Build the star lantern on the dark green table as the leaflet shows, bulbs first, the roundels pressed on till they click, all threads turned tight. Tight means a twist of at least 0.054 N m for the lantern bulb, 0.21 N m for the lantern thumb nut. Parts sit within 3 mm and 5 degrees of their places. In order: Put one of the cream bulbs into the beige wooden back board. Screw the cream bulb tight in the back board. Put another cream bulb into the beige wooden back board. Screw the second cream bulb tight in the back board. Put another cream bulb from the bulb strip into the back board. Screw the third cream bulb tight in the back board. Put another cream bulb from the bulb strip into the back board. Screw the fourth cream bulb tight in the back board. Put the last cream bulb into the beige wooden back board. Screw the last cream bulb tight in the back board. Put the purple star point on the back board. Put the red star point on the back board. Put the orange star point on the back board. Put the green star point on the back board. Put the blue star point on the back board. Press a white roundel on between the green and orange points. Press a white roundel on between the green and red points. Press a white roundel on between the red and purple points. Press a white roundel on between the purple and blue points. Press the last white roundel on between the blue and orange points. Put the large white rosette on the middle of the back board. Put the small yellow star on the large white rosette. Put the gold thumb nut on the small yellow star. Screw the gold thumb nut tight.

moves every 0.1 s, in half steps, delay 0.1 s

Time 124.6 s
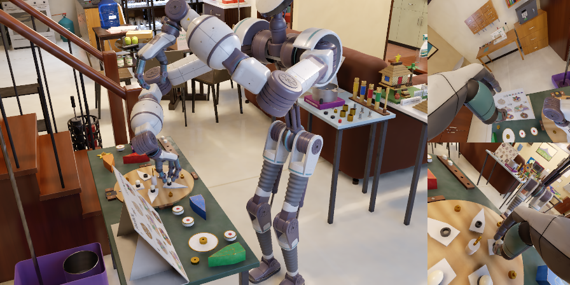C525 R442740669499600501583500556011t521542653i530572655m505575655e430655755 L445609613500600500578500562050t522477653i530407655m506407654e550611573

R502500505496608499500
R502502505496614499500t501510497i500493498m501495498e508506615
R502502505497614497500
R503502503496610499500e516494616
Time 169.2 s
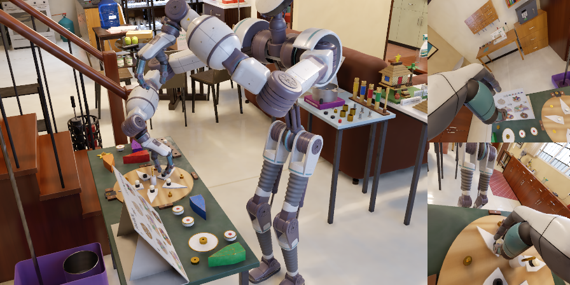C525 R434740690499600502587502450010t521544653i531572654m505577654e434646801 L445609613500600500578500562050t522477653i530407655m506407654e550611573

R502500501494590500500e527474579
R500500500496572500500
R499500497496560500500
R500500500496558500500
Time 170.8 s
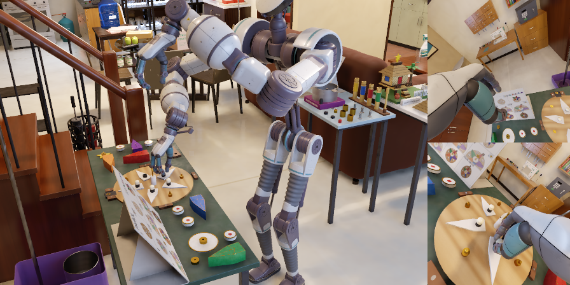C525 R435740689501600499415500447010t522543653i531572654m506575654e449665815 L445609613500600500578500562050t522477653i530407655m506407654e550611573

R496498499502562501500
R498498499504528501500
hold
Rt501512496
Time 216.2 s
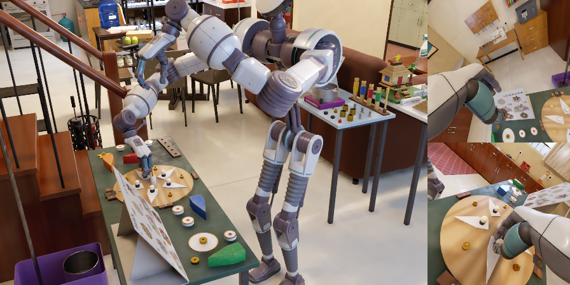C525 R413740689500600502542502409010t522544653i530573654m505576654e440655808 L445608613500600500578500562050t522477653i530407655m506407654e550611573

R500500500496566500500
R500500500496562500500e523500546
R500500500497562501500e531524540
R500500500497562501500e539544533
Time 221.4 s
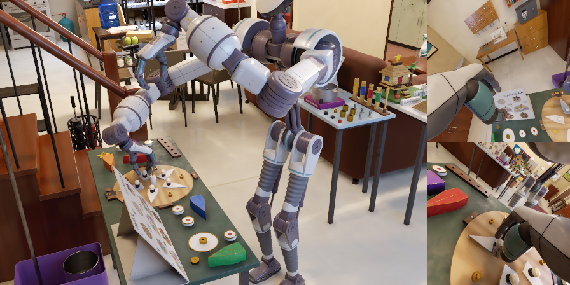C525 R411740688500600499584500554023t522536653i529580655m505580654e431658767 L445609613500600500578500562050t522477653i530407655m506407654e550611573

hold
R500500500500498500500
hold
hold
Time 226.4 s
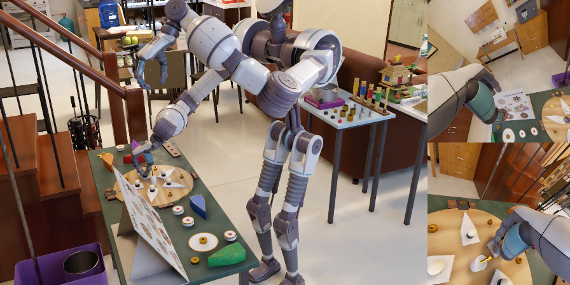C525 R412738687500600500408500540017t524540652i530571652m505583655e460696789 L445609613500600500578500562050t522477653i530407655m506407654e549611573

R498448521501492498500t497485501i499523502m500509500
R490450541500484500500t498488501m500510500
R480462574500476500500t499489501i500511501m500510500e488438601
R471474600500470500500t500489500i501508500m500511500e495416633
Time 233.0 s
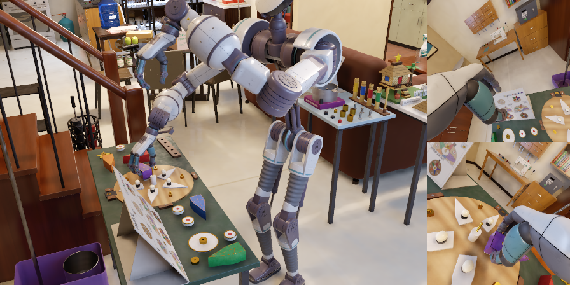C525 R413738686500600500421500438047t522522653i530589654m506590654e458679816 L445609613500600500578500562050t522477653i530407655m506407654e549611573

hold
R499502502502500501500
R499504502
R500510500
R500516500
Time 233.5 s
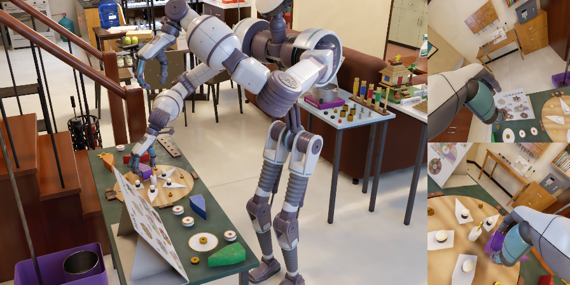C525 R413739687500600500421500438047t522522653i530589654m506590654e459679816 L445609613500600500578500562050t522477653i530407655m506407654e549611573

R500516500
R499510502
R500504500
R500504500
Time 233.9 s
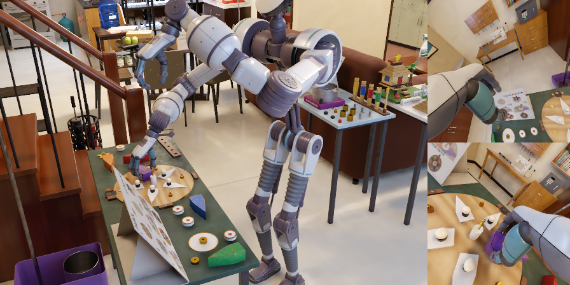C525 R413741687500600500421500438047t522522653i530590654m506590654e459680815 L445609613500600500578500562050t522477653i530407655m506407654e549611573

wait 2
Rt501506500i500496500m500497500
Rt500501500i500500501m500500501
Rt500499500i500501500m500501500
hold
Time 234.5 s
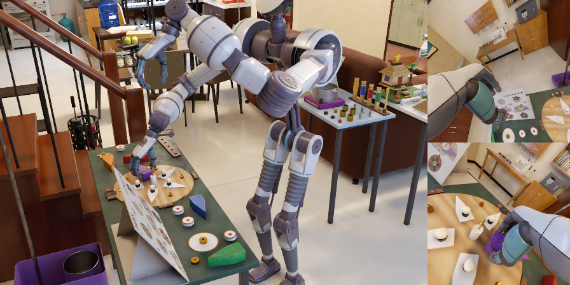C525 R413741687500600500421500438049t522521653i530591655m506591655e459680815 L445609613500600500578500562050t522477653i530407655m506407654e549611573

Rt500499500i500501499m500501499
Rt500499500i500501500m500501500
Rt500495500i500506500m500506500
R500498500t500492500i500509500m500510500
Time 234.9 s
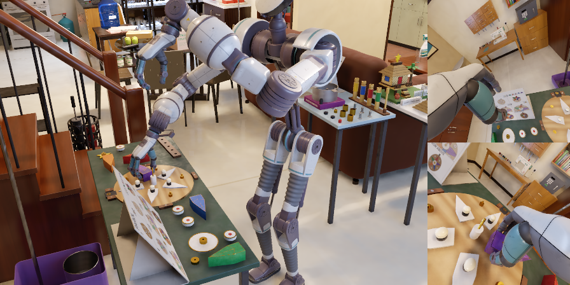C525 R413742687500600500421500438054t521519653i530593654m506593654e459680815 L445609613500600500578500562050t522477653i530407655m506407654e549611573

R500484500t500490500i500512500m500512500
R499468502500498500500t500492500i500510500m500510500
R496450509500490500500t500496500
R495442524500478500500
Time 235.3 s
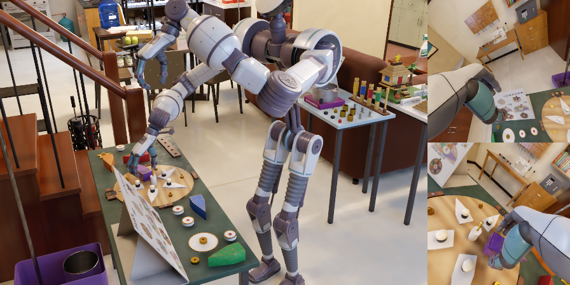C525 R413735687500600500423500436076t521509653i530605654m506606655e458677817 L445609613500600500578500562050t522477653i530407655m506407654e549611573

R491448555501460498500
R488464584501446498500
R486480589499444497500e490366580
R485492580499446497500e493382560
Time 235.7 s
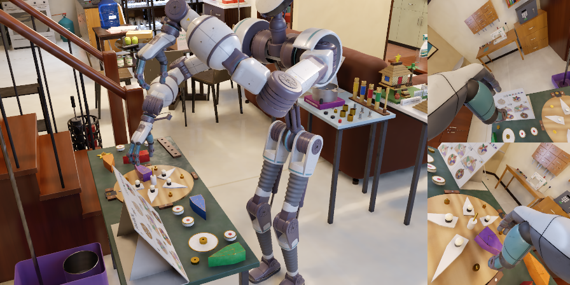C525 R411727702499600501450501413077t521509653i530606654m506607654e455653832 L445609613500600500578500562050t522477653i530407655m506407654e549611573

R484496573499450497500
R485500569499452497500
R487504570499452497500
R487504570499452497500
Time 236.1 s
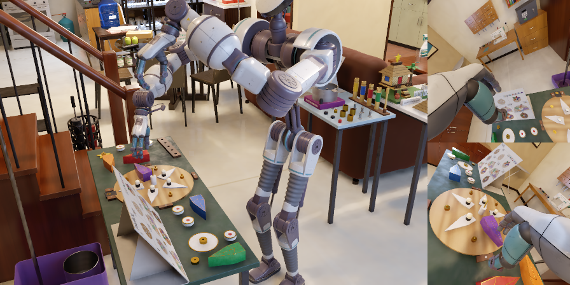C525 R409726717499600500485500401077t521509653i530606654m506607654e455638840 L445609613500600500578500562050t522477653i530407655m506407654e550611573

R486506574501452498500
R484514580501450498500
R484520584501448498500
R489528567501458498500
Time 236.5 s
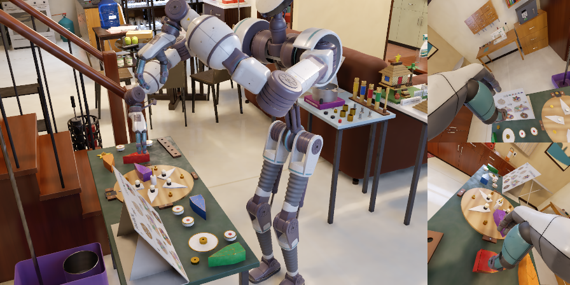C525 R405728733499600500522500402077t521509653i530606654m506607654e457634843 L445609613500600500578500562050t522477653i530407655m506407654e550611573

R493532540501472498500
R497528518501486498500
R500516506
R500508500503498499500
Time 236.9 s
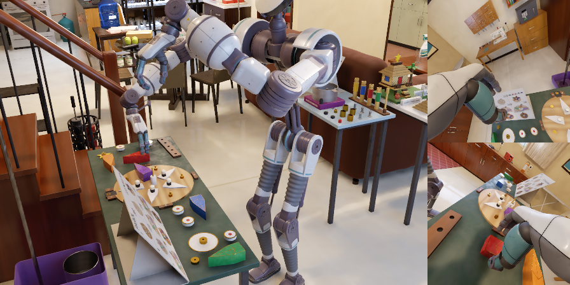C525 R404733739500600499534499406077t521509653i530606654m506607654e457637842 L445609613500600500578500562050t522477653i530407655m506407654e550611573

hold
hold
hold
R502514501t500504500i500496500m500497500
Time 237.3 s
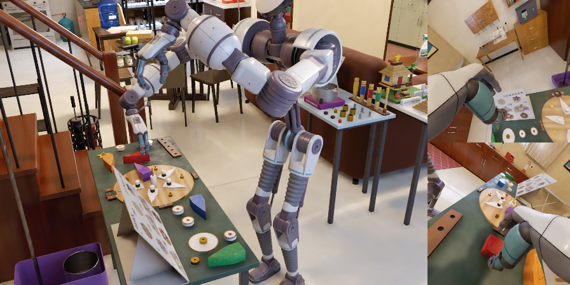C525 R404734739500600500535500406077t521509653i530606654m506607654e456638841 L445609613500600500578500562050t522477653i530407655m506407654e550611573

R503528499t500506500i500494500m500495500
R503534499m500495500
R500532500t500502500i500498500m500499500
R500524500t500506500i500496500m500498500
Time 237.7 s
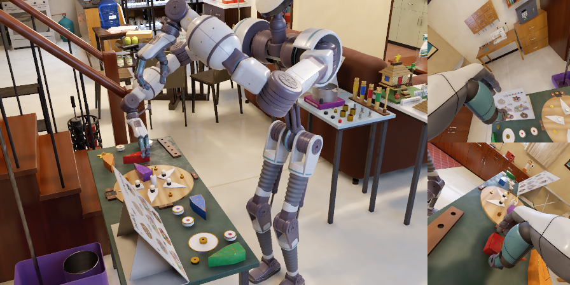C525 R405740739500600500535500406067t521514653i530601654m506602655e457642840 L445609613500600500578500562050t522477653i530407655m506407654e550611573

R500514500t500501500i499500500
R499506502t500503500i500498500m500498500
Rt500498500i500502500
R500502500
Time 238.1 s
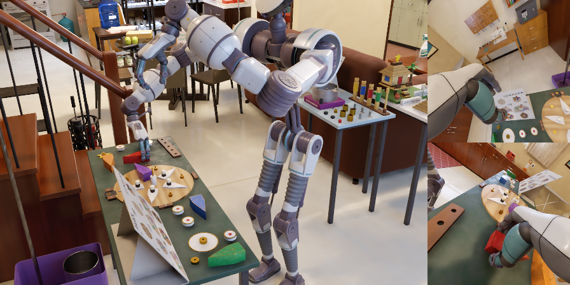C525 R405742739500600500535500406064t521516653i530600654m506600655e457643839 L445609613500600500578500562050t522477653i530407655m506407654e550611573

hold
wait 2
R498500499t500504500i500496500m500496500
R497500497t500505500i500495500m500495500
Rt500505500i500495500m500495500
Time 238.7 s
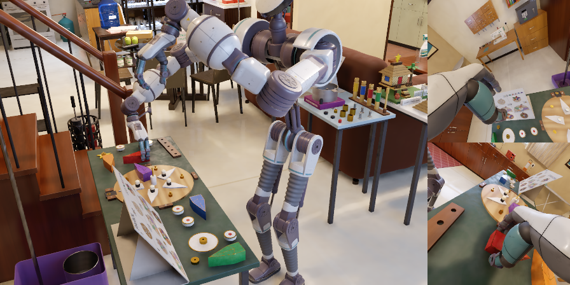C525 R404742738500600500535500406059t522518653i530598654m506597655e456643839 L445609613500600500578500562050t522477653i530407655m506407654e550611573

Rt500504500i500495500m500495500
Rt500504500i500495500m500495500
Rt500504500m500495500
Rt500504500i500496500m500495500
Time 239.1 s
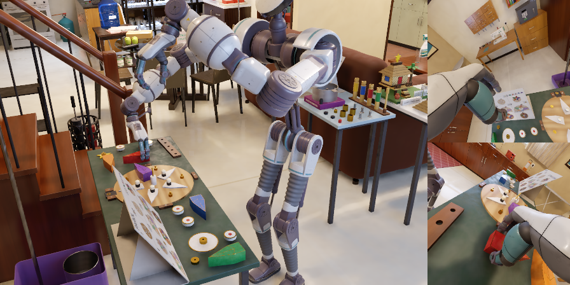C525 R404742738500600500535500406050t522522654i530592654m506592655e456643839 L445609613500600500578500562050t522477653i530407655m506407654e550611573

Rt500501500i500500501m500499500
Rt500505499i500498500m500499499
Rt500510498i500495499m500498499
R500498500t500512498i500493499m500496499
R500486500
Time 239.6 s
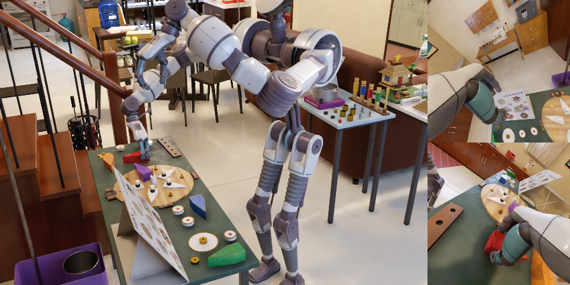C525 R404742738500600500535500406048t522523653i530591655m506592655e456643839 L445609613500600500578500562050t522477653i530407655m506407654e550611573

R500470494t501512499i500492499m500494499
R501456475
R503448449t501512498
R505452418
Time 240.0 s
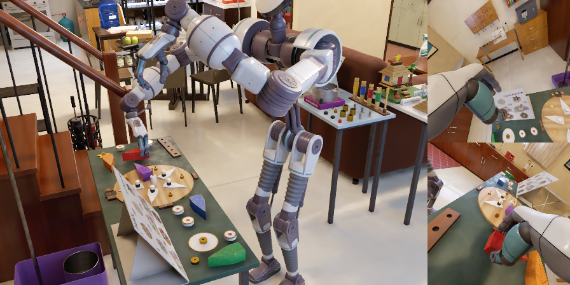C525 R405734733500600500535500406047t522523653i530591655m506591655e455642838 L445609613500600500578500562050t522477653i530407655m506407654e550611573

R506460393e473544448
R508472376e467556431
R506478371e467560420
R507486369e466562411
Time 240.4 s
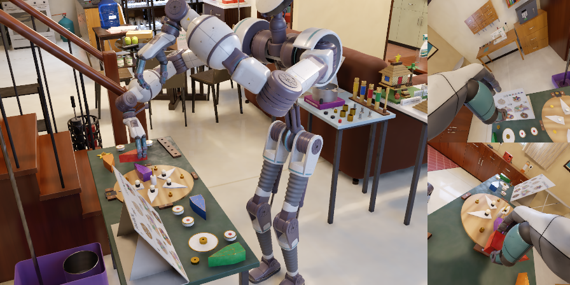C525 R406728708501600500535500406047t522523653i530591655m506591655e449653825 L445609613500600500578500562050t522477653i530407655m506407654e550611573

R507486369e469556406
R510492371e470550402
R508494376
R508504393
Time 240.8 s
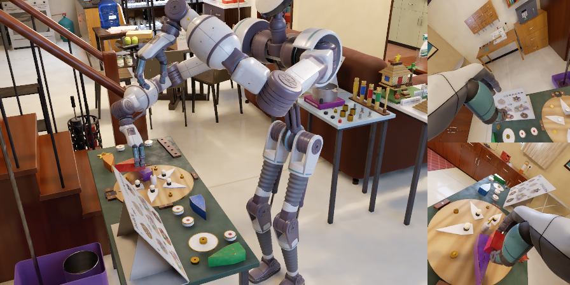C525 R408726681501600501535500406047t522523653i530591655m506591655e442665803 L445609613500600500578500562050t522477653i530407655m506407654e549611573

R506512414
R504528446
R503544475
R500546494
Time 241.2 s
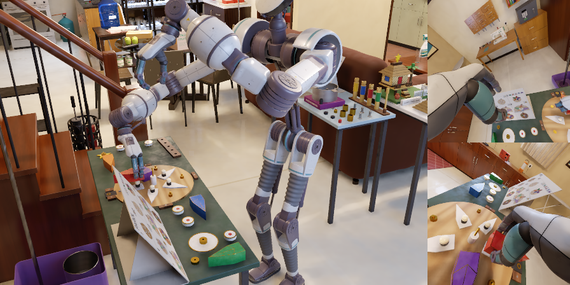C525 R408732667501600501535500406047t522523653i530591655m506591655e441671791 L445609613500600500578500562050t522477653i530407655m506407654e549611573

R501536498
R499524502
R500516500
R500506500
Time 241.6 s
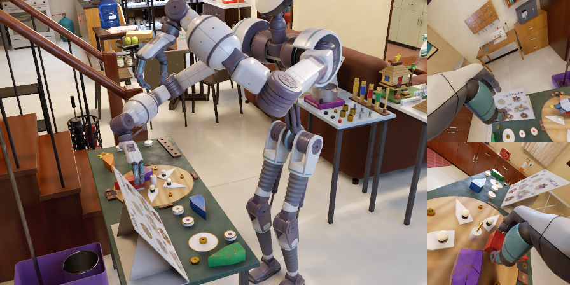C525 R408738667501600500535500406047t522523653i530591655m506591655e443673790 L445609613500600500578500562050t522477653i530407655m506407654e549611573

R500502500499500502500
R500500500
hold
hold
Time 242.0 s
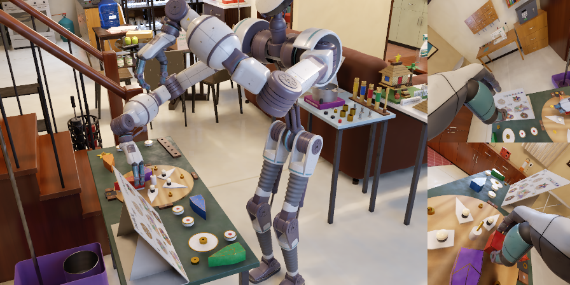C525 R408738667500600500535500406047t522523653i530591655m506591655e443673790 L445609613500600500578500562050t522477653i530407655m506407654e549611573

R500500500500498500500
R498502499
R498506499497498501500
R500512500
R500512500500500500500
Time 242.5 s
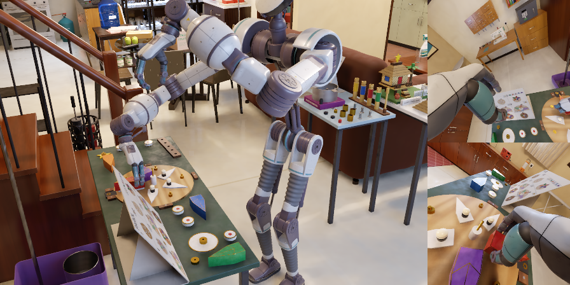C525 R408739667499600499536499407047t522523653i530591655m506591655e443674790 L445609613500600500578500562050t522477653i530407655m506407654e549611573

R500510500
R500506500
hold
hold
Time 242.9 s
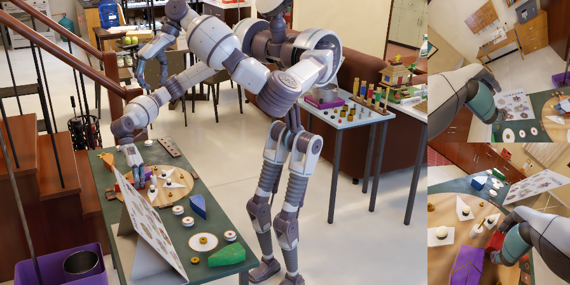C525 R408741667500600499536499407047t522523653i530591655m506591655e443675790 L445609613500600500578500562050t522477653i530407655m506407654e549611573

hold
Rt500506499i500496499m500497499
R500502500t501500500i500499500m500499500
Rt500499500i500501500m500501500
hold
Rt499500500i500502500m500502500
Rt500499500i500502500m500502500
Rt500495500i500505500m500505500
R500496500t500492500i500508500m500508500
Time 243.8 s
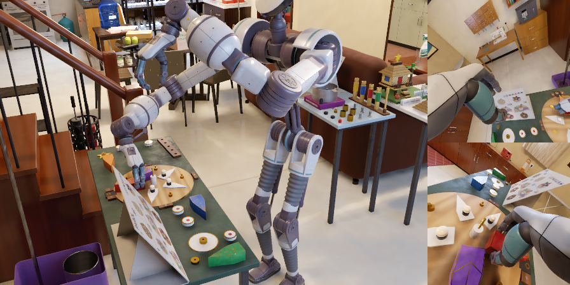C525 R408741667500600499536499407052t521521653i530594655m506594655e443675790 L445609613500600500578500562050t522477653i530407655m506407654e549611573

R500484500t500490500i500510500m500510500
R497470501503500499500t500491500i500510500m500510500
R495454507503506499500t500495500
R489444513500514500500e491470529
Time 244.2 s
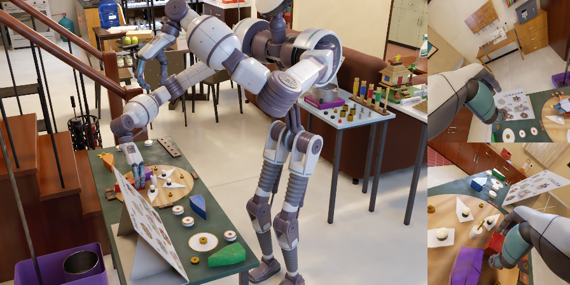C525 R408736667500600500535500406074t521510653i530605655m506605655e442672791 L445609613500600500578500562050t522477653i530407655m506407654e549611573

R472450538500528500500e498464553
R453464565498544499500e507462574
R437478587498558499500e517458593
R429488599498568499500
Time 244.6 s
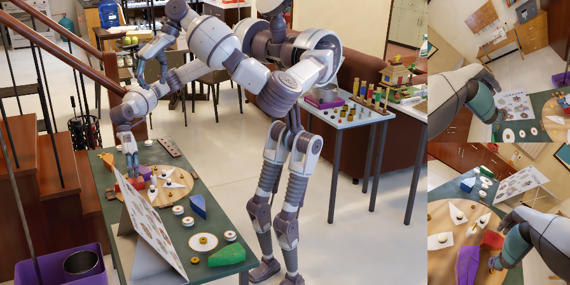C525 R400727677500600500510500401077t521509653i530607655m506607655e443664806 L445609613500600500578500562050t522477653i530407655m506407654e550611573

R425494602500574500500
R426500600500578500500
R427504598500578500500
R427506598500576500500
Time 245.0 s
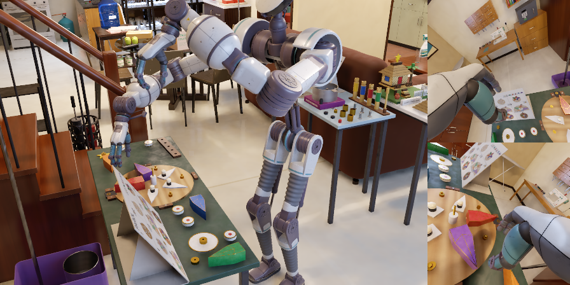C525 R385726699501600500456501410077t521509653i530607655m506607655e448655822 L445609613500600500578500562050t522477653i530407655m506407654e550611573

R424508599499576502500
R426512600501572503500
R434518590501562503500e511490522
R444524575502548501500
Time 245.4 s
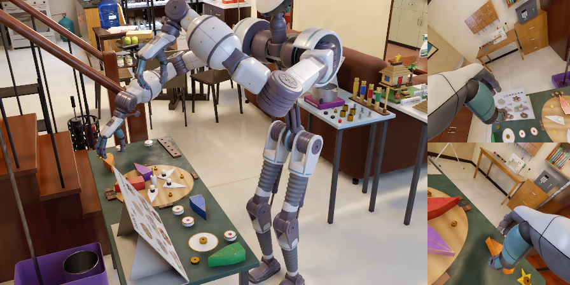C525 R369727720501600499416500446077t521509653i530607655m506607655e452652830 L445609613500600500578500562050t522477653i530407655m506407654e550611573

R461528549502532501500
R480528524502520501500
R492524510
R499514502
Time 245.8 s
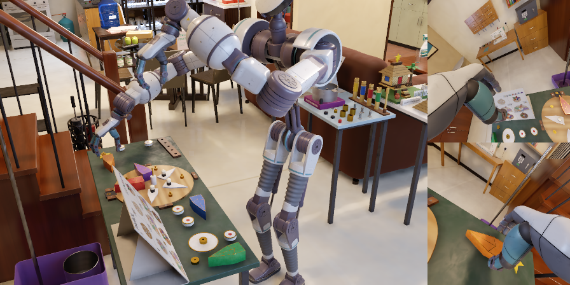C525 R362733729501600499406501466077t521509653i530607655m506607655e453654830 L445609613500600500578500562050t522477653i530407655m506407654e550611573

R500506500
hold
R500502500
hold
hold
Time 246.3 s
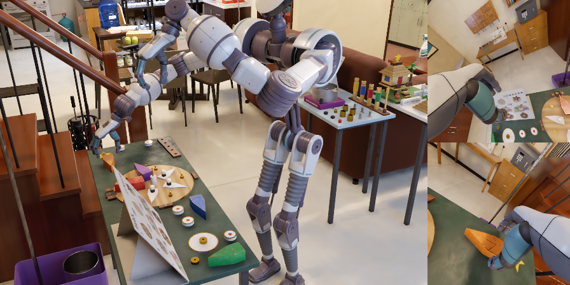C525 R362734729500600500406500466077t521509653i530607655m506607655e453654829 L445609613500600500578500562050t522477653i530407655m506407654e549611573

hold
R501520498t500503500i500499500m500498500
R501536498t500506500i500496500m500495500
R500540500500502500500
R497526501i500496500m500496500
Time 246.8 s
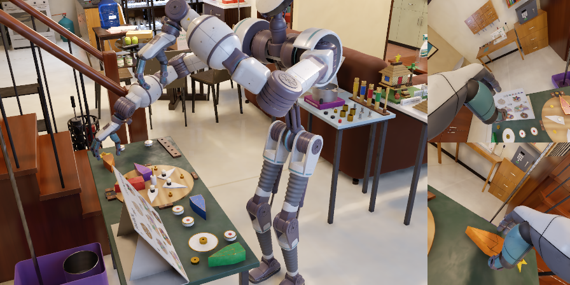C525 R362739729501600500406501466071t521513653i530605655m506604655e453658828 L445609613500600500578500562050t522477653i530407655m506407654e549611573

R500516500i500499500m500499500
R503508499t500506500i500497500m500498499
Rt500499500i499500500m500499500
R500500500t500503500i500497500m500498500
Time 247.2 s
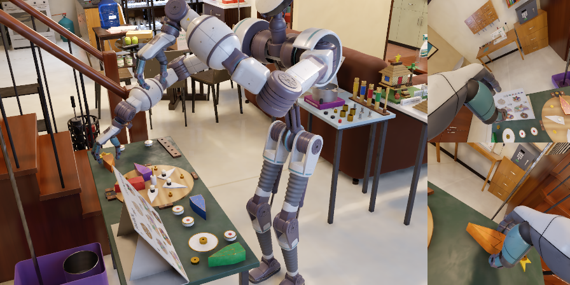C525 R362742729500600500406500466064t522517653i530602655m506601654e454659827 L445609613500600500578500562050t522477653i530407655m506407654e549611573

Rt500498500i500499500m499500500
Rm500500499
Rt500501500i500499500m500498500
R498500499t500505500i500495500m500495500
R497500501
Rt500504500i500495500m500495500
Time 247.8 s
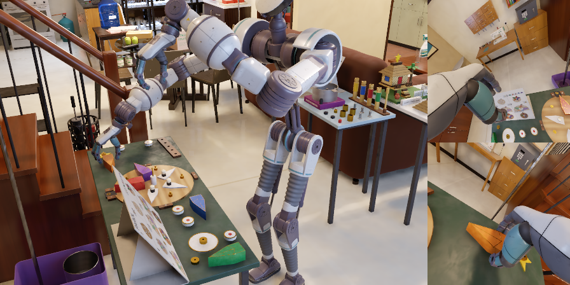C525 R362742729500600500406500466058t522519653i530598655m506597654e453659827 L445609613500600500578500562050t522477653i530407655m506407654e549611573

Rt500504500i500494500m500495500
Ri500494500m500495500
Rt500504500i500494500m500495500
Rt499500500i500498500m501500500
